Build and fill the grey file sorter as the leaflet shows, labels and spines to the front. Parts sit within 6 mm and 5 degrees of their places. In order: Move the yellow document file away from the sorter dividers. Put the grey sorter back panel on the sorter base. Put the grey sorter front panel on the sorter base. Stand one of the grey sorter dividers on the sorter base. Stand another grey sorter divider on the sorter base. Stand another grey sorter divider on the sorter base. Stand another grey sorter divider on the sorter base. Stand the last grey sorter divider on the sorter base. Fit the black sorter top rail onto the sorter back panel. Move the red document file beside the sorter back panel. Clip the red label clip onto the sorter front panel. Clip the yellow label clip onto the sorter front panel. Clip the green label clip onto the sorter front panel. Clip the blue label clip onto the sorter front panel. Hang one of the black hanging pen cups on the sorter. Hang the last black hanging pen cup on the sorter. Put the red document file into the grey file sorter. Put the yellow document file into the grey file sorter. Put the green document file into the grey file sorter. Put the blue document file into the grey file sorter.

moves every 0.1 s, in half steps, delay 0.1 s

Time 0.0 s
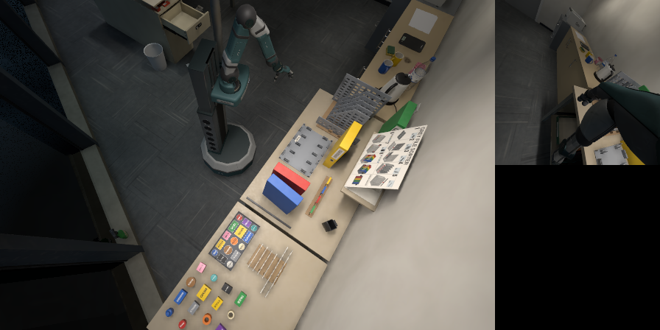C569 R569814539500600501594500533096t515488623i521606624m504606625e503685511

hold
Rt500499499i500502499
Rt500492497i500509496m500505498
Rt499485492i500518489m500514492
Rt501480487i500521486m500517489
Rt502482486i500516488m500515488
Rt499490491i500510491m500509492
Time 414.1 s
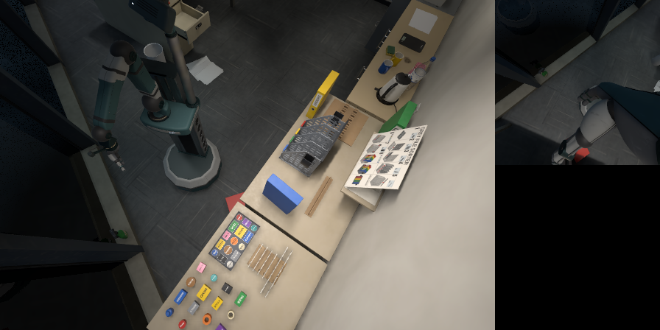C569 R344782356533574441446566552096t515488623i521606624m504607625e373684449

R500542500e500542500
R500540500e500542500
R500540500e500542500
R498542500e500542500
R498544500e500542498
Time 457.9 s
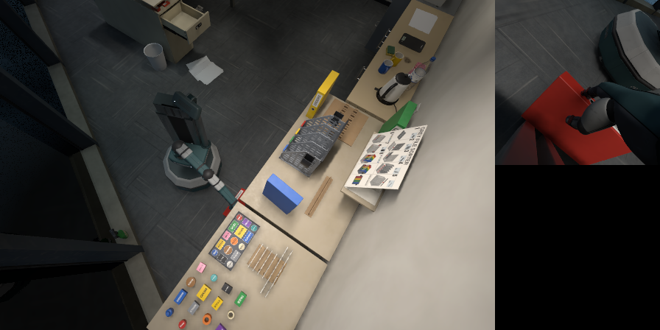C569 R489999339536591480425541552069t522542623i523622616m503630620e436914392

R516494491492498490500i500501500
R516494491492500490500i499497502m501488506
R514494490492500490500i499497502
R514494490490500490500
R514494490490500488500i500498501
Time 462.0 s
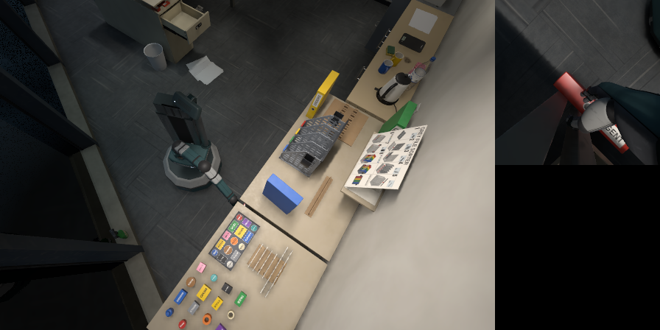C569 R503995331569553452452584524061t522543623i522619618m504618626e433885397

R447482535
R446482537
R448484539500498502500
R450486540497490504500
R466492543489470506500
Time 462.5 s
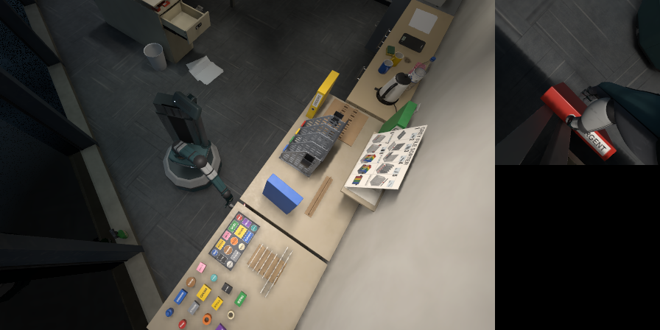C569 R488990342570553452452584523061t522543623i522619618m504618626e427871401

R484500544480450509500
R498508542476438510500
R505508538474436511500
R510508534474436511500
R512508535471436513500
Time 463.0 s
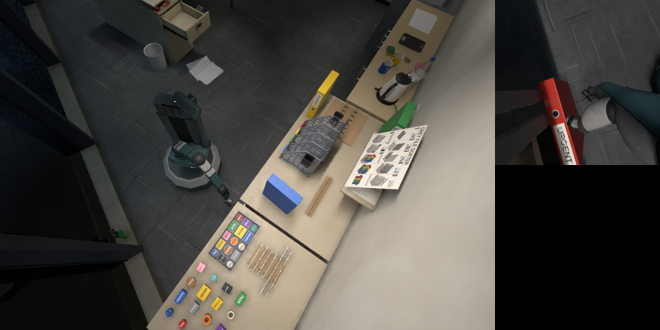C569 R486991354582553479444580480061t522543623i522619618m504618626e425866404

R514510537471436513500
R514508537469436513500
R514508537469436513500
R514506537471440513500
R513506531475450512500
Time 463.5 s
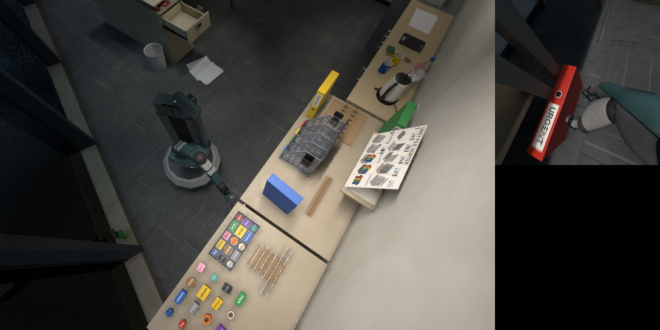C569 R489993364578562512461561431061t522543623i522619618m504618626e427866406

R510502522482464509500
R506502513489482504500
hold
R500500502500500500500
hold
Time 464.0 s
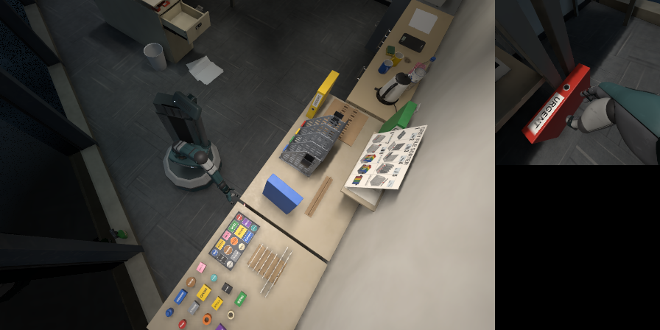C569 R490994369571568521475551418061t522543623i522619618m504618626e428867407

Rt496483503i499482507m500478502
Rt493457503i499480508m500481500
Rt495455502i499492504m500492499
Rt497466499i499497502
Rt498478496i500502500m500506499
hold
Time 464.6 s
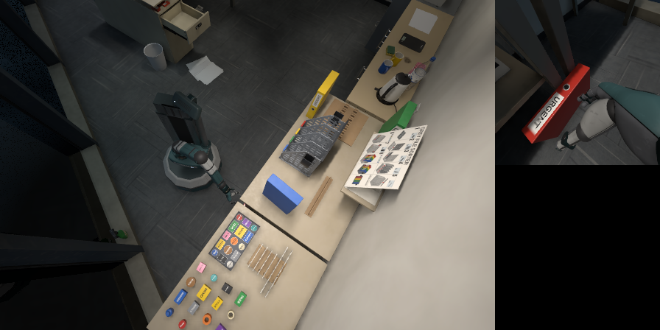C569 R490994369571568521475551418091t516499626i521606624m504604626e428867407

Rt499493498i500501500
hold
hold
R510504510493484505500t500501500i500499500
R521506520484466509500t500505501i500496501m500498500
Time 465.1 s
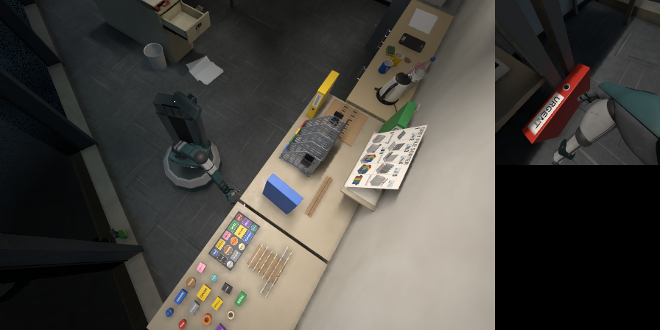C569 R490994369571568521475551418096t515488623i521605624m504606625e428867407

R529510530477452512500t500501501i500499501
R534512539473444515500
R537514543471438515500t500499500
R539512544469438515500
R536512545469438515500
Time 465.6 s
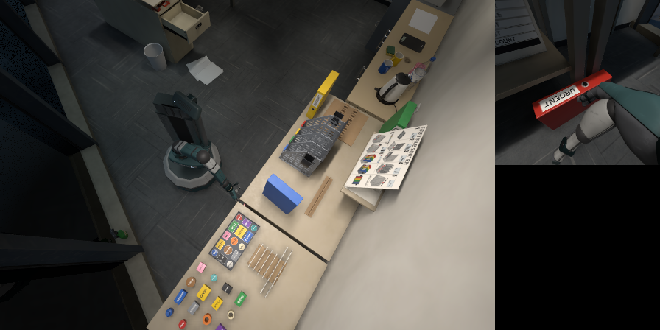C569 R497998377550581532510531406096t515489623i521603625m504605625e432869410

R536514545469438515500
R538514548467438514500
R538514548467438512500
R540518548467438512500
R542524546467440512500
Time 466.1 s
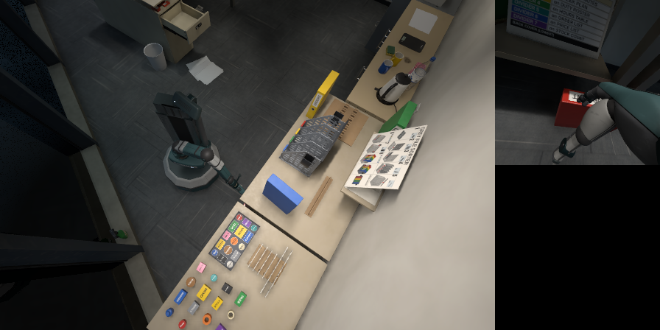C569 R505999387523594527555511417096t515490624i521602625m504605625e438873416

R546538539472448511500
R548550529478458508500
R547556523482466507500
R547556519485472505500
R547552509487478504500
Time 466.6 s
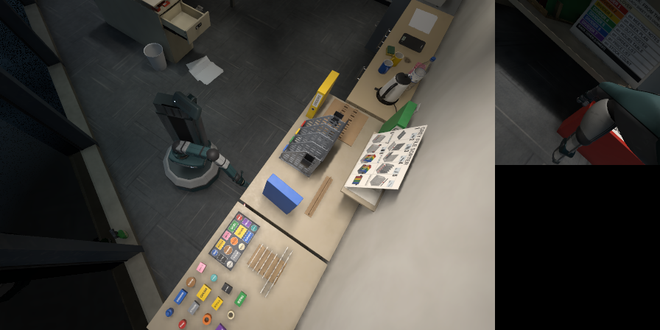C569 R517999396502600507588501453096t515490624i521602625m504605625e447885420

R545542496491484502500
R542526481
R538512470498500498500
R530504471498502498500
R522502480
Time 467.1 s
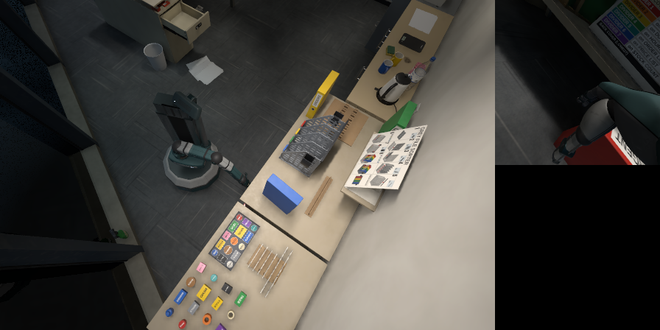C569 R529999393499600500593501463096t515490624i521602625m504605625e451899420

R512500490
R503500494
hold
hold
R499502494500502500500
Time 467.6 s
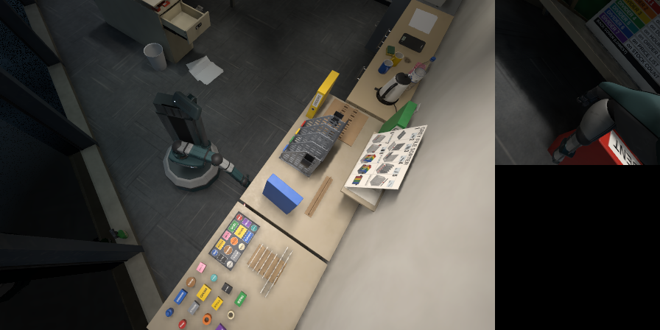C569 R532999390500600500593500463096t515490624i521602625m504605625e451902419

R496506487500504500500
R494508479500504500500
R491506474500504500500
R487504471500506500500
R485502473500506500500
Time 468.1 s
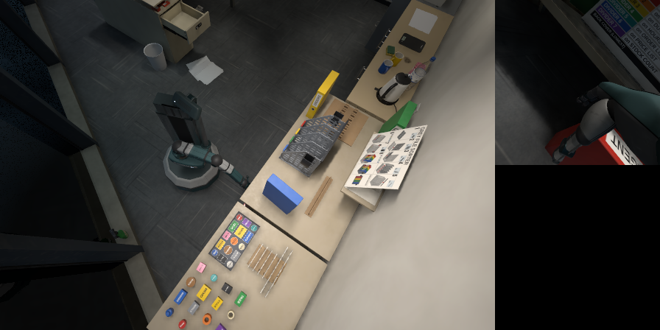C569 R530999386500600500592500460096t515490624i521602625m504605625e451904417

R483500472500506500500
R483500472500506500500
R485500473
R485500473500504500500
R483498472500506500500
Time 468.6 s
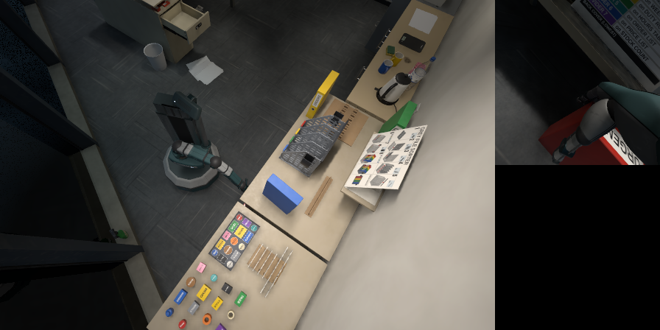C569 R526999379500600500590500456096t515490624i521602625m504605625e449904413

R482498474500506500500
R486500479500504500500i499503499
R489500484500504500500
R494500491
Ri500502499
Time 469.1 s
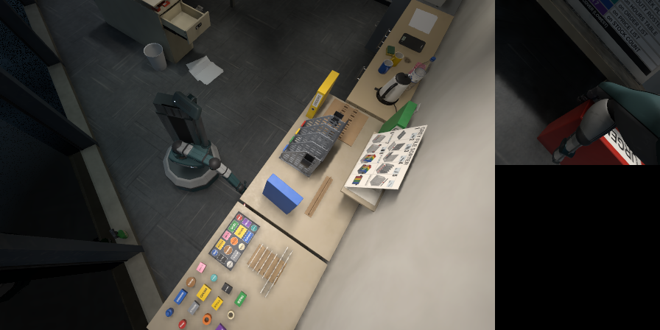C569 R522999374500600500588500452096t515490624i521604625m504605625e447903410

hold
Ri500501500
Ri499500500m500499500
Rt500504501i499496500m500495500
R500498498i500494501
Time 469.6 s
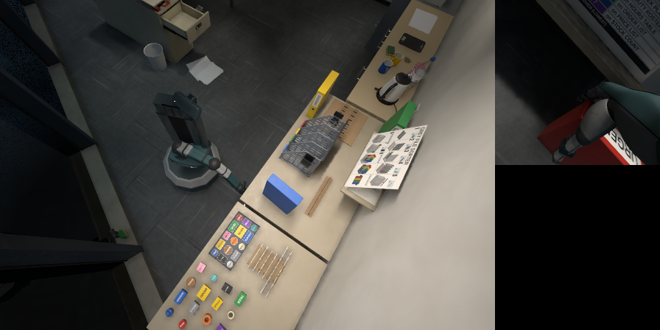C569 R522999373500600500588500452096t515490624i521604625m504604625e447903410

Rt500506500i500494500m500495500
Rt500505500i500495500m500495500
Rt500504500i500496500m500495500
Rt500505500i500501500m500495500
Rt500505500m500495500
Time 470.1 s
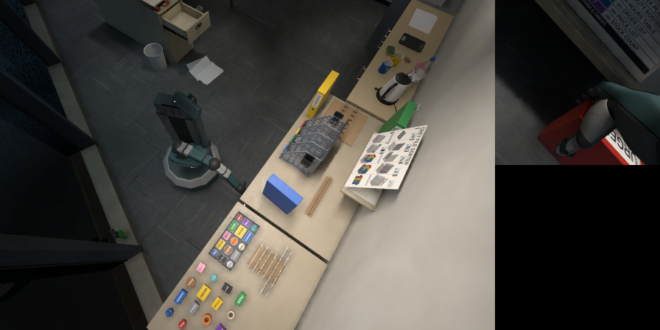C569 R522999373500600500588500452085t515497624i521596625m504597625e447903410

Rm500495500
Rt500504500m501500500
Rt500504500m500501500
Rt500504500
Rt500504500
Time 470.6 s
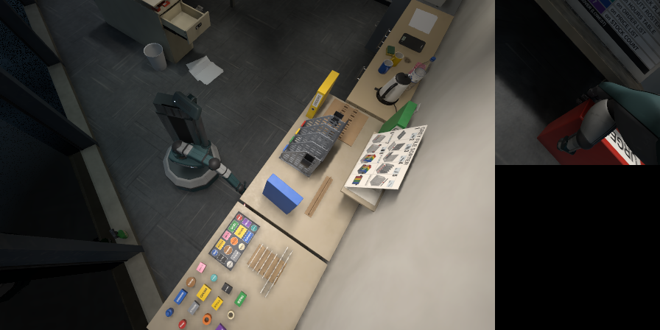C569 R522999373500600500588500452076t515505625i521597625m504594625e447903410

Rt500504500
Rt500504500
Rt500504500
Rt500504500
hold
Rt499503500
Rt499503500
hold
Rt500502500
Rt500502500
Rt501500500i500498500m500499500
Rt501506499i500494501m500497500
